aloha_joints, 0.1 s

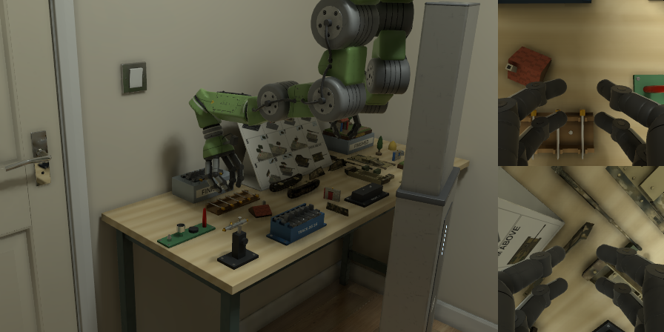R joints 60 -18 63 61 131 134 -137, 284 -541 136, 0 0 -100, -89 -46 0, 29, tips 18 -22 146, 18 23 147, -18 22 147, -18 -22 147. L joints -17 1 65 19 57 -143 -33, 432 84 98, -41 12 -90, 29 96 -1, 28, tips 18 23 147, 18 -22 146, -18 -22 147, -18 22 147. Torso joints 805. Base. Camera -281 1338 658, 43 -84 -33, -88 -47 3
[-0.305, 0.023, 1.127, 0.340, 0.990, -2.494, -0.585, 0.22, 0.018, 0.023, 0.147, 0.018, -0.022, 0.146, -0.018, -0.022, 0.147, -0.018, 0.022, 0.147, 1.043, -0.316, 1.107, 1.060, 2.279, 2.338, -2.391, 0.23, 0.018, -0.022, 0.146, 0.018, 0.023, 0.147, -0.018, 0.022, 0.147, -0.018, -0.022, 0.147, 0.805, 0.000, 0.000, 0.000]

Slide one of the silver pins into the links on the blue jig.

[-0.296, 0.066, 1.030, 0.362, 0.941, -2.424, -0.618, 0.22, 0.018, 0.023, 0.147, 0.018, -0.022, 0.146, -0.018, -0.022, 0.147, -0.018, 0.022, 0.147, 1.045, -0.316, 1.108, 1.059, 2.279, 2.339, -2.393, 0.23, 0.018, -0.023, 0.146, 0.018, 0.023, 0.147, -0.018, 0.023, 0.147, -0.018, -0.022, 0.147, 0.805, 0.000, 0.000, 0.000]
